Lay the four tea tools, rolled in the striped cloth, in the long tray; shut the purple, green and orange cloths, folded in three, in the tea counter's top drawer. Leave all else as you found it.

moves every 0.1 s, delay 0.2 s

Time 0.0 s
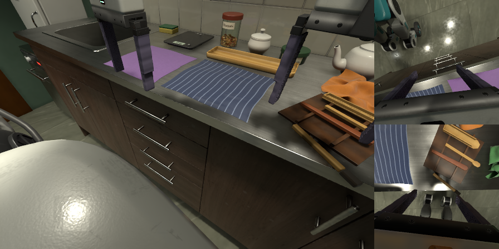C543 R554547307500600500571500429128e577492237 L466552352500600500429500571128e403497314 E545543

hold
E491499
E467497
E433493
E401490
E378488
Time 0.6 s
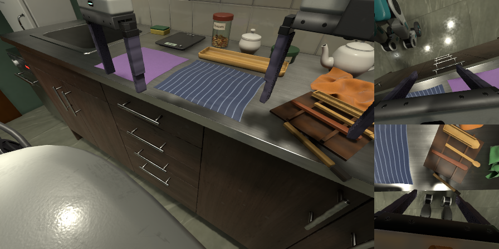C542 R545547313500600500578500438128e575493246 L452552347500600500422500562128e394497301 E538542

E371487
E379488
E403490
E437494
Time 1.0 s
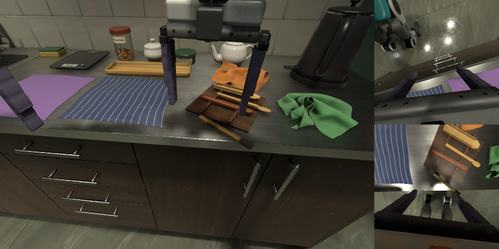C539 R497548324500600500599500486128e558494282 L400553306500600500401500514128e373498237 E508539

hold
hold
hold
hold
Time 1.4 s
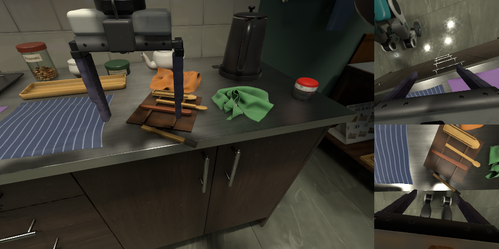C538 R478548321500600500600500508128e546494293 L387553283500600500400500492128e375498210 E495538

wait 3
R500498500 L500498500
R500493500e500493500 L500493500e500493500
R500486500e500486500 L500486500e500486500
R500481500e500481500 L500481500e500481500
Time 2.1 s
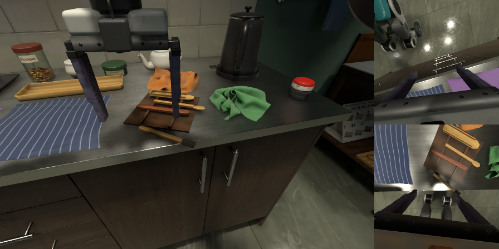C538 R477548321500600500600500508128e546495293 L386553283500600500400500492128e375499209 E495538

R500477500e499479499 L500477500e501479500
R500476500e499479499 L500476500e501478500
R500478500e500480500 L500478500e500479500
R500479500e500479500 L500479500e500479500
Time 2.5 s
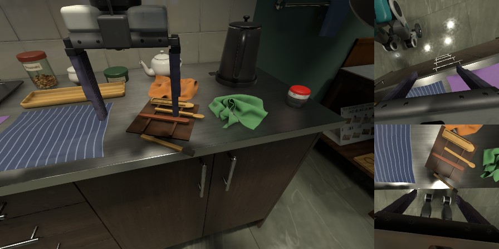C538 R477547321500600500600500508128e545494293 L386552283500600500400500492128e375498209 E495538

R500479500e500479500 L500479500e500479500
R500479500e500479500 L500479500e500479500
R500480500e500479500 L500479500e500479500
R500480500e500479500 L500479500e500479500
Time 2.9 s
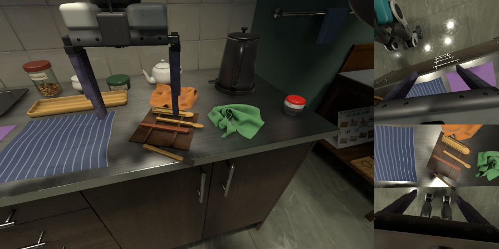C538 R477546321500600500600500508128e545494293 L386552283500600500400500492128e375498209 E495538

R500479500e500479500 L500479500e500480500
R500480500e500480500 L500480500e500480500
R500481500e500480500 L500481500e500480500
R500480500e500480500 L500481500e500480500
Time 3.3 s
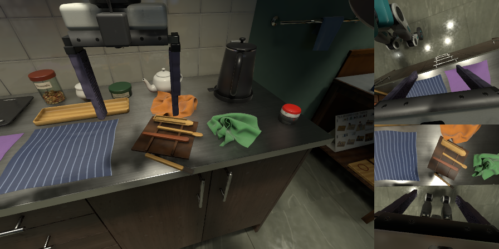C538 R477547321500600500600500508128e545495293 L386552283500600500400500492128e375499209 E495538

R500480500e501480500 L500480500e500480500
R500481500e501480500 L500481500e500480500
R500481500e501480501 L500481500e500481500
R500483500e501481501 L500483500e499482500
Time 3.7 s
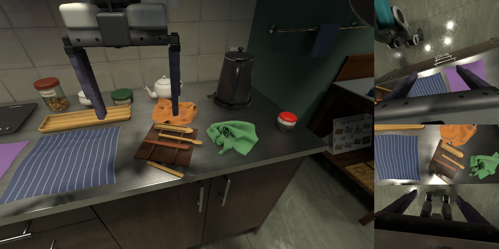C538 R477547321500600500600500508128e545494293 L386552283500600500400500492128e375498209 E495538

R500488500e502484502 L500488500e498485500
R500495500e501491501 L500494500
hold
R500499500
